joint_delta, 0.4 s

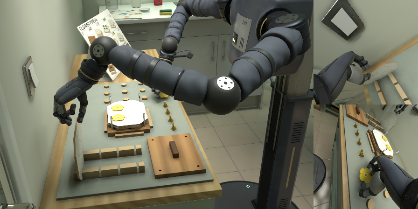R joints 67 71 -100 132 50 -37 21, 373 -178 15, 0 0 -100, 60 80 0, 33, tips 15 14 109, 15 81 110, 6 43 74, -10 40 66, -22 39 59. L joints 72 36 -56 76 51 -76 30, 702 251 182, 0 0 -100, -100 2 0, 14, tips 15 -33 124, 24 -62 125, 6 -61 125, -10 -40 66, -21 -39 60. Torso joints 706. Base. Camera 594 1087 635, -13 -88 -46, -99 17 -3

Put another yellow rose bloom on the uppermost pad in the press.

R499500500501497500502493t501505497i501495497m500500500r500500500l500500500 L500500500500500500500501t500500500i500500500m500500500r500500500l500500499 B500500500
